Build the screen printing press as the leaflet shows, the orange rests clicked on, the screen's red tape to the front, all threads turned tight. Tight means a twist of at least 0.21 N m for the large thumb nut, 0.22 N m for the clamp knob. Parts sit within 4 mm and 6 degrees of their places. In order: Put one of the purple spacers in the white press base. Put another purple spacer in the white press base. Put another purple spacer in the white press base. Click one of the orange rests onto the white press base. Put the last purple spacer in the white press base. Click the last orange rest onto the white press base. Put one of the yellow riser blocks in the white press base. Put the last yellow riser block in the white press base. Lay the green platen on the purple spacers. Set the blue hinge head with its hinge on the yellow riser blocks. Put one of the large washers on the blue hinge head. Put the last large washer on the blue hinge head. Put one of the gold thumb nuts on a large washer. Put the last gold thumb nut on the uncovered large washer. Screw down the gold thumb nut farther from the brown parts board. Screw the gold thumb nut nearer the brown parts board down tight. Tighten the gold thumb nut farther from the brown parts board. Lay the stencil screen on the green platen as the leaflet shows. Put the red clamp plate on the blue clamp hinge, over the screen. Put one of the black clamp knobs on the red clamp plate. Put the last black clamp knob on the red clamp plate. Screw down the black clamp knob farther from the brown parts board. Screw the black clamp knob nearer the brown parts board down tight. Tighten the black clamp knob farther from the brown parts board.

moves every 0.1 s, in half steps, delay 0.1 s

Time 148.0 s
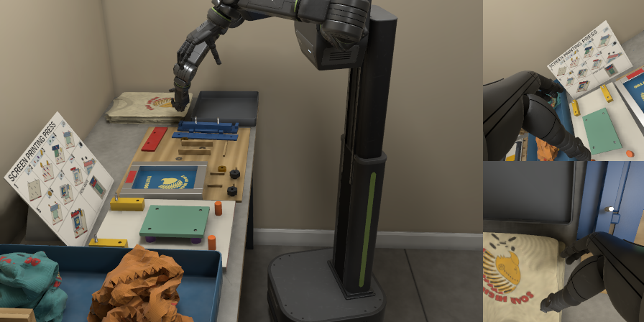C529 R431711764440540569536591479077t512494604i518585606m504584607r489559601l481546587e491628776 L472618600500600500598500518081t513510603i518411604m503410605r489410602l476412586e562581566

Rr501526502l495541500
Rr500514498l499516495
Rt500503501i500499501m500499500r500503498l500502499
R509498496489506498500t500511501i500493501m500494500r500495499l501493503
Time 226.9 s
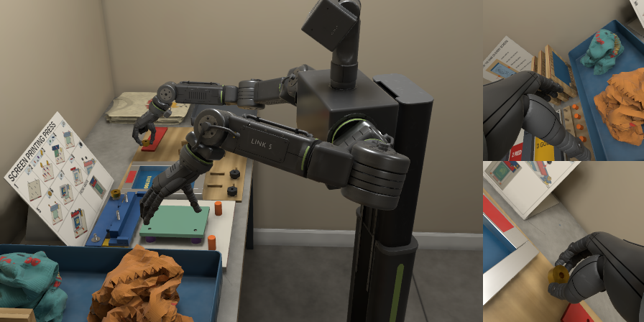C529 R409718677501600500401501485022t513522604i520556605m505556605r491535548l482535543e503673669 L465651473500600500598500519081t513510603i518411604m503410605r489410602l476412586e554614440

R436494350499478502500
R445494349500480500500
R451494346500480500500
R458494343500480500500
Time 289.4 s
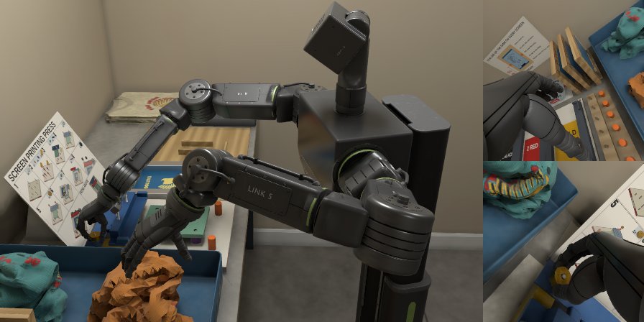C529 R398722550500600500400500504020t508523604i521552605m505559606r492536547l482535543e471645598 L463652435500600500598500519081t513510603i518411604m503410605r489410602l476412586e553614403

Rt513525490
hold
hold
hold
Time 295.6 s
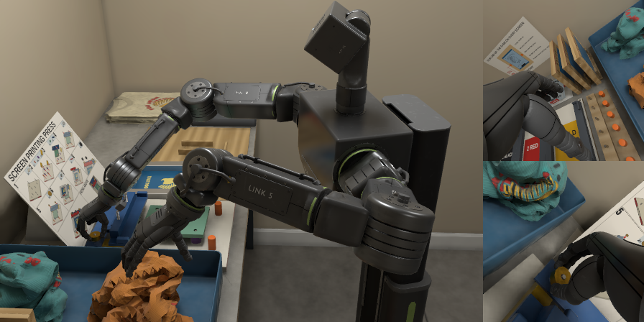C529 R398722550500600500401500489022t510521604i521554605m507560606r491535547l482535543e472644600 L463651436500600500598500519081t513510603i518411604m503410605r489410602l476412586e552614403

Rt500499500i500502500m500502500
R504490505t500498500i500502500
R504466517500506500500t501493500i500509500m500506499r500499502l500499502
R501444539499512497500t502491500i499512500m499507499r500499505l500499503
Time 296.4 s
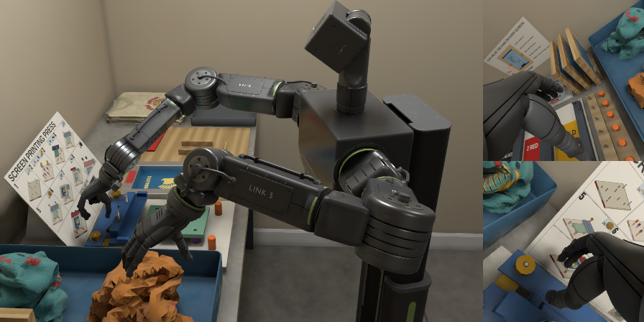C529 R398713569504600499401504514043t512512604i520568605m505568605r491534553l482533548e475639610 L463651436500600500598500519081t513510603i518411604m503410605r489410602l476412586e552614403

R514498665498564489500i500499500r500500502
R521500665496564488500t500500501l500500501
R528498665496564488500r500500502e532500551
R536500663496566488500
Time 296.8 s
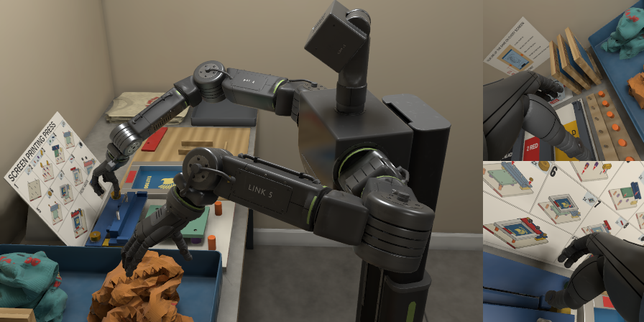C529 R401713598510599493414512549043t512511604i520567605m505567605r491534555l482533550e481639620 L463651436500600500598500519081t513510603i518411604m503410605r489410602l476412586e552614403

R544498661495566490500
R551500658492566490500
R558500658491564492500
R565500655491564492500e542504546
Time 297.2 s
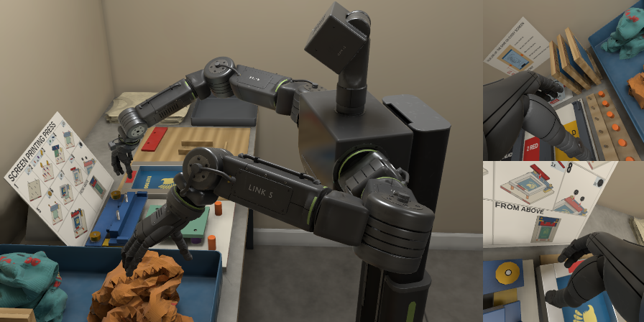C529 R409713625511598484440519578043t512512605i520567605m505567605r491534555l482533550e489639630 L463651436500600500598500519081t513510603i518411604m503410605r489410602l476412586e552614404

R574498652493564493500e546502546
R580498646492564495500e546502543
R587500643490564496500
R589504635489562498500
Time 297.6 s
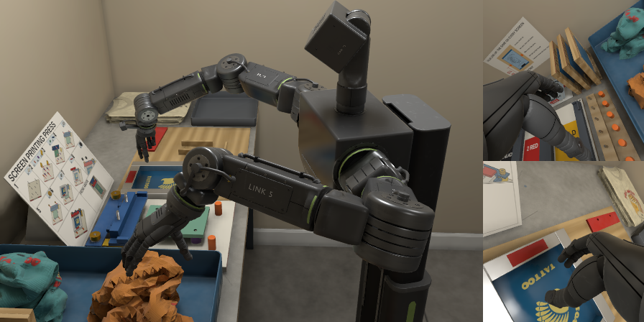C529 R422713651506597475475526593043t512512605i520567605m505567605r491534555l482533550e498640639 L463651436500600500598500519081t513510603i518411604m503410605r489410602l476412586e552614404

R582526616490554496500
R569550593492542497500
R544564557497526498500
R522564528
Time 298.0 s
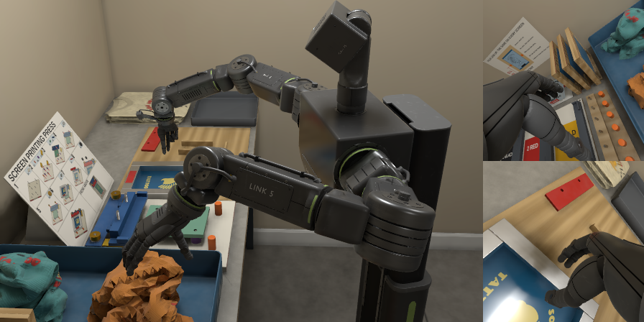C529 R434720668500595468501532595043t512512605i520567605m505567605r491534556l482533550e503644642 L463651436500600500598500519081t513510603i518411604m503410605r489410602l476412586e552614404

R509544508
hold
hold
hold
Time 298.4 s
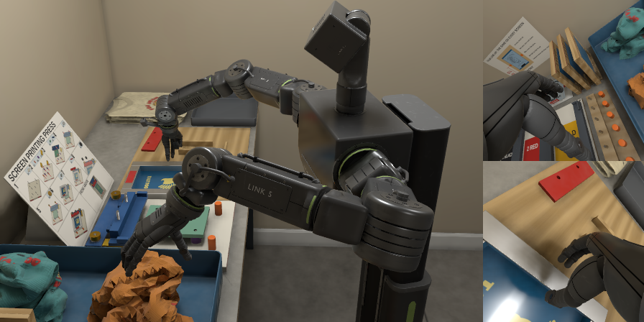C529 R435726669500595469503531595043t512512605i520567605m505567605r491534556l482533550e502646641 L463651436500600500598500519081t513510603i518411604m503410605r489410602l476412586e552614404

hold
hold
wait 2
R500498496
hold
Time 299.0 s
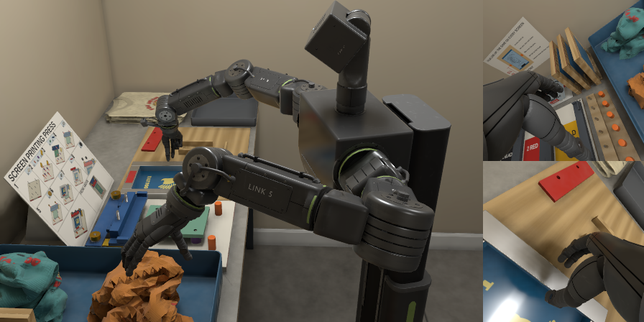C529 R435726669500595469503531595043t512512605i520567605m505567605r491534556l482533550e502646641 L463651436500600500598500519081t513510603i518411604m503410605r489410602l476412586e552614404

hold
hold
hold
R502510497t501504499i500499500m500498499
R503522495501502503500t501513498i499494500m500494499r500500498l500500499
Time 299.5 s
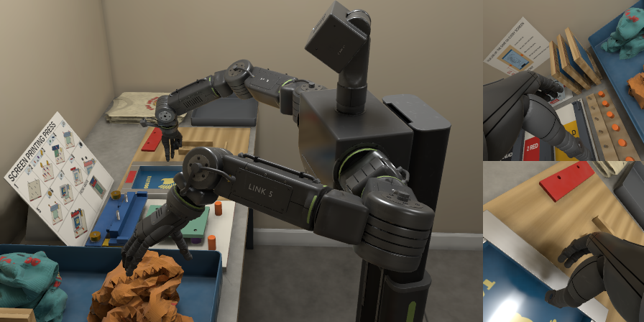C529 R435727669500595469503531595042t512512605i520567605m505567605r491534556l482533550e502646641 L463651436500600500598500519081t513510603i518411604m503410605r489410602l476412586e552614404

R503532495t501505500i500497500m500498500r500499500l501500500
R502534497t500497500i500501500m500501500r500500501l500500501
R502528497500500500500m500502501r500500501l500500501
R501520498
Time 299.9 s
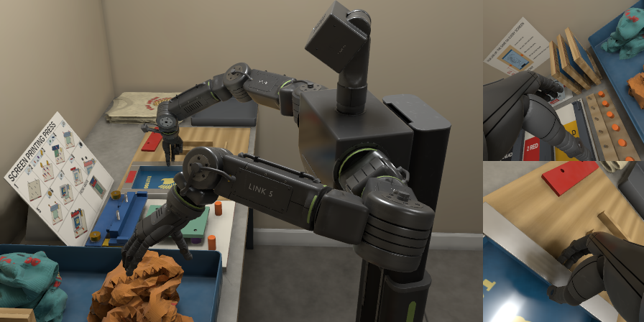C529 R435732668498595469503531595038t513515604i520566605m505566605r492534556l482533550e500649640 L463651436500600500598500519081t513510603i518411604m503410605r489410602l476412586e552614404

R501510498
hold
hold
hold
Rt500503501i500497501m500497500
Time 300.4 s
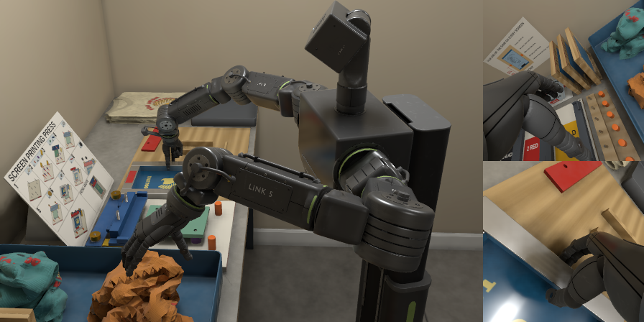C529 R435734668499595469503531595040t513513604i520566605m505566605r492534556l482533550e499650639 L463651436500600500598500519081t513510603i518411604m503410605r489410602l476412586e552614404

R504498500t500505501i500495501m500495500
Rt500505500i500495500m500497500
R504498498t500505500i500500499m500500499
Rt500501499i500498499m500499499
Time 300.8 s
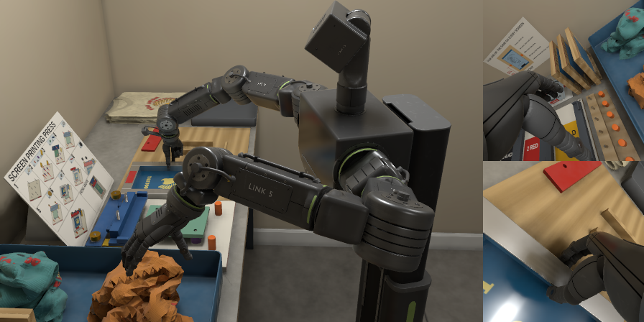C529 R435734669499595469503531595033t513518605i520563606m505563605r492534556l482533550e500650639 L463651436500600500598500519081t513510603i518411604m503410605r489410602l476412586e552614404

Rt501512497i499491498m500493498r500500499l500500499
Rt502523493i499484497m499487497r500500497l501500498
Rt503531488i498481495m499483494
R503494499m499485495r500500498l501501498
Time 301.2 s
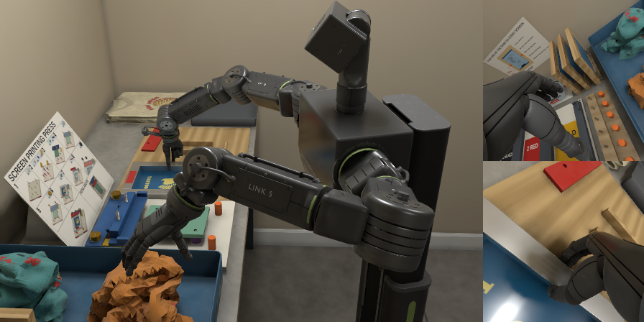C529 R435734668499595469503531595028t513519604i520560605m505561605r492534553l482533548e500650639 L463651436500600500598500519081t513510603i518411604m503410605r489410602l476412586e552614404

R503488499t503532488r500500498l501500498
R503478499r500500498
R503466499r500500498l500500498
R504446498
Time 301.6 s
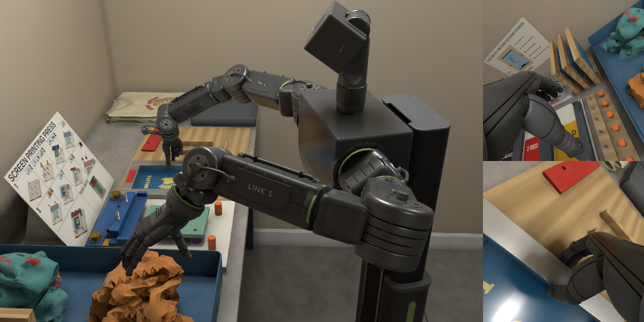C529 R435732669499595470503530595029t512519605i520560605m505561605r492534551l483533546e501648640 L463651436500600500598500519081t513510603i518411604m503410605r489410602l476412586e552614404

R504422498r500500498l500500498
R503396488497494501500
R506374475496488500500r500501498l500501498
R508382453496470500500
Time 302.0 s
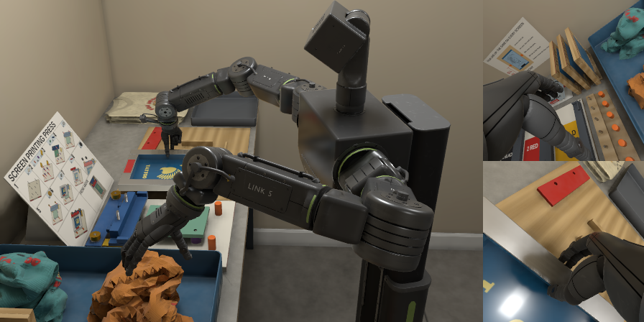C529 R435719668499596470502530596029t513519605i519560605m505561605r492534549l482533545e504644643 L463651436500600500598500519081t513510603i518411604m503410605r489410602l476412586e552614404

R510416428496446500500
R511454408496426500500
R513478394497416498500r500501499l500501499
R514490388495414497500
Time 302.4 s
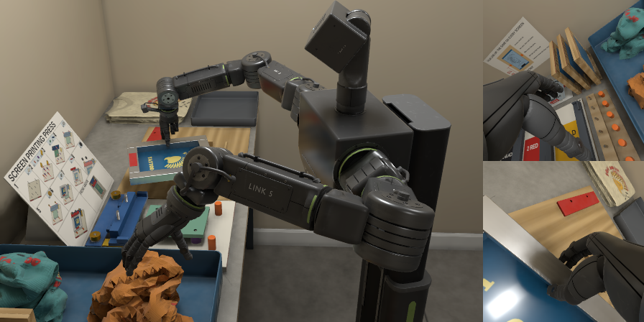C529 R436706656509595471472530591029t513519605i519560605m505561605r492535548l482534543e513641648 L463651436500600500598500519081t513510603i518411604m503410605r489410602l476412586e552614404

R515496384495414497500
R517498383494414498500
R516496382494414498500
R517496380495414497500e490492496 Le497500501
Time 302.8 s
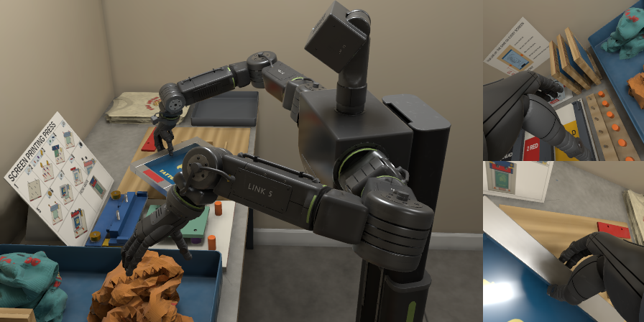C529 R439706634524595481427531561029t513519605i519560605m505561605r492535547l482535543e518642650 L463651436500600500598500519081t513510603i518411604m503410605r489410602l476412586e552614404

R517496380496414495500e481490493
R517496380496414495500e474488488
R517498383496412495500e468492487
R519498381496414495500e462488481
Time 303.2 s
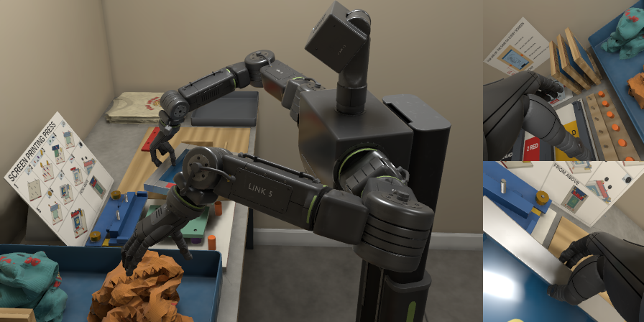C529 R441706615532595495407532517029t513519605i519560605m505561605r492535547l482535543e515640648 L463651436500600500598500519081t513510603i518411604m503410605r489410602l476412586e552614404

R519498381498414496500
R519498381498414496500t502532487i499484496r499501499
R519496381498412496500
R521496381499412494500
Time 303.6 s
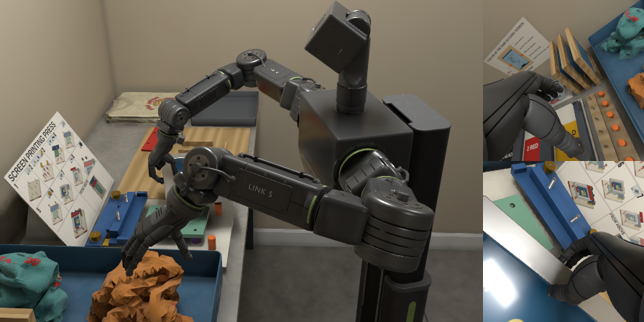C529 R444706595531594511411533469029t513519605i520560605m505561605r491536547l482535542e507638645 L463651436500600500598500519081t513510603i518411604m503410605r489410602l476412586e552614404

R521498381500414496500
R521498381500414496500e427482444
R521498381500414496500
R522498384500414496500
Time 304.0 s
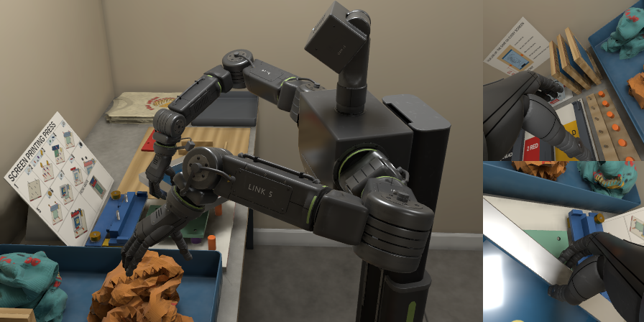C529 R447706575522594526438534429029t512519605i520560605m505561605r491536547l482535542e496636637 L463651436500600500598500519081t513510603i518411604m503410605r489410602l476412586e552614404

R522498384502414497500
R522502391501418498500
R522508402501424498500
R517524425501442498500e451508436
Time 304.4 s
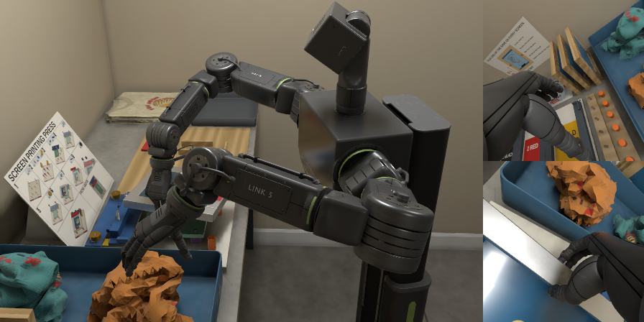C529 R449706559509594533475535410029t512519605i520560605m505561605r491536547l482535542e487635628 L463651436500600500598500519081t513510603i518411604m503410605r489410602l476412586e552614404

R510542454501466498500e465516451
R508544477e479516470
hold
R504510498
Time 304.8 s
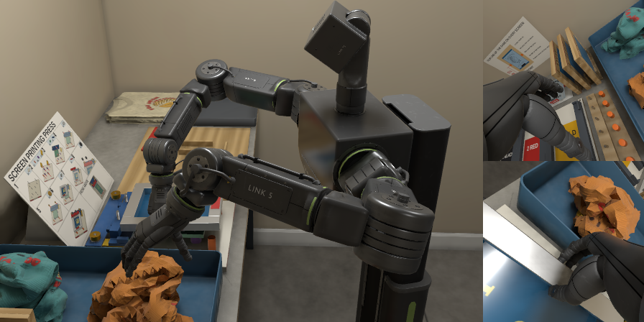C529 R450713551503594534494534406029t511519605i520560605m505561605r491536547l482535542e481638620 L463652436500600500598500519081t513510603i518411604m503410605r489410602l476412586e552614403

hold
hold
R502496501
R502496501504500500500
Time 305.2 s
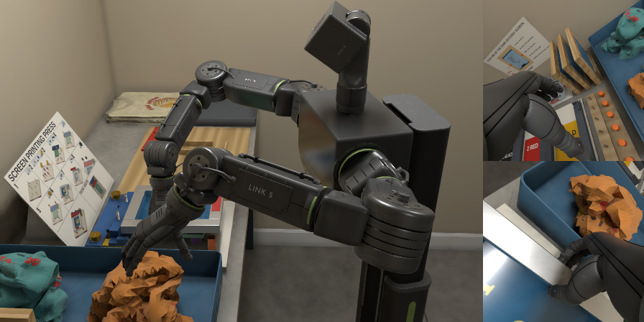C529 R450714551503594534494534406029t512519605i520560605m505561605r491536547l482535542e481639619 L463651436500600500598500519081t513510603i518411604m503410605r489410602l476412586e552614404

R500498500509504501500
R498500499511508502500
R498504499
R500506500
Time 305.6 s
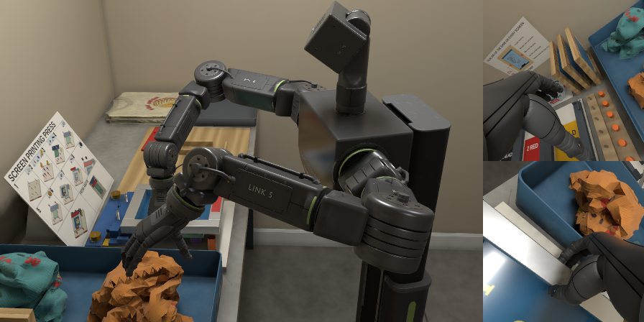C529 R450715551504593537491537408029t512519605i520560605m505561605r491536547l482535542e480638618 L463651436500600500598500519081t513510603i518411604m503410605r489410602l476412586e552614404

R499508502504498500500
R496506502
R492502502503494499500t505532487
R490498501503494499500
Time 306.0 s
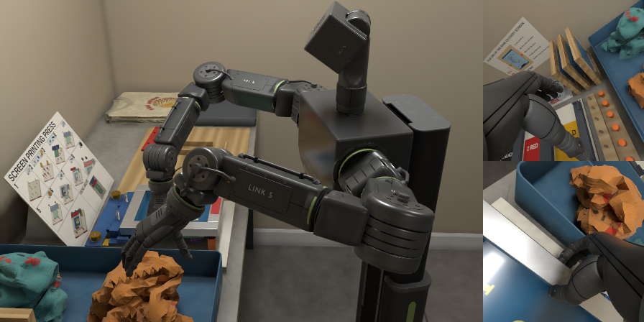C529 R449716551503593537492538408029t512519605i520560605m505561605r491536547l482535542e479639617 L463651436500600500598500519081t513510603i518411604m503410605r489410602l476412586e552614404

R493498500
hold
R500504500
R502510501
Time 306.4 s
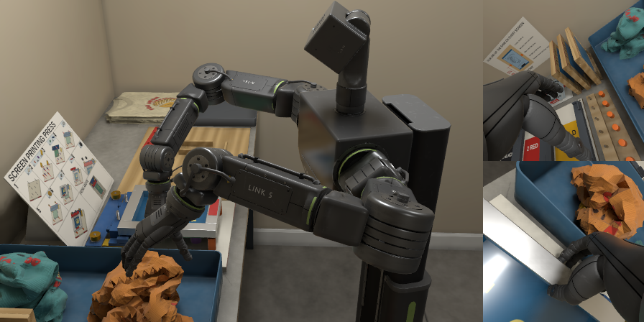C529 R447717551503593537494538408029t513519605i520560605m505561605r491536547l482535542e479640616 L463651436500600500598500519081t513510603i518411604m503410605r489410602l476412586e552614404

R502514501
R502514501
R502512501504502500500
R502510501504504500500
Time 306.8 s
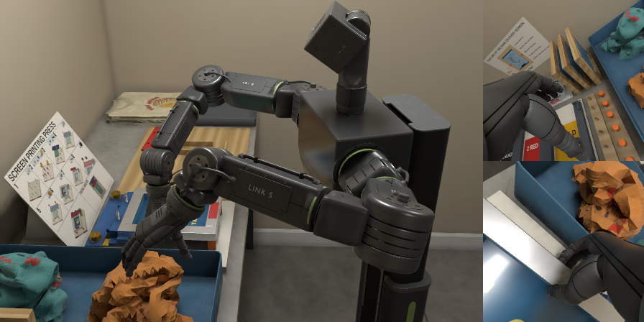C529 R447720551503593538494538408029t513519605i520560605m505561605r491536547l482535542e479641616 L463651436500600500598500519081t513510603i518411604m503410605r489410602l476412586e552614404

R503506499
hold
hold
hold
R502500501500500500500t502525491i498488497m500489496
